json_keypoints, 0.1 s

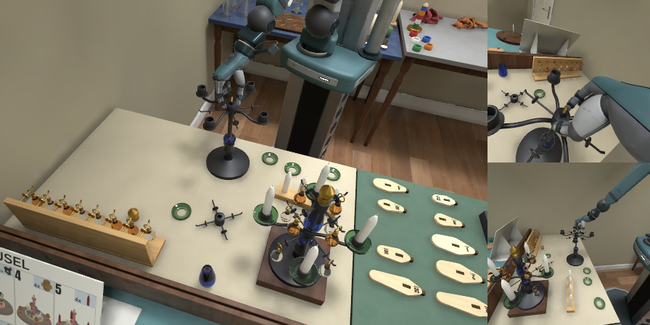R 543 -11 250, 17 29 -94, 88 -48 1, 14, tips 19 26 124, 17 64 126, 6 45 62. Base. Camera 1111 433 785, -57 -37 -73, -62 78 8
{"arm": {"points": [522.3, -46.1, 363.1, 527.8, -3.3, 249.8, 557.5, -19.5, 250.2], "thumb": [19.2, 25.6, 124.3], "index": [17.2, 63.5, 125.5], "middle": [6.2, 45.4, 62.4]}, "base": [0.0, 0.0, 0.000]}

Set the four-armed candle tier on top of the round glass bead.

{"arm": {"points": [522.4, -45.8, 357.1, 533.9, -6.5, 243.8, 551.5, -16.2, 244.0], "thumb": [24.2, 59.6, 110.3], "index": [20.2, 35.1, 112.9], "middle": [6.2, 45.5, 62.4]}}
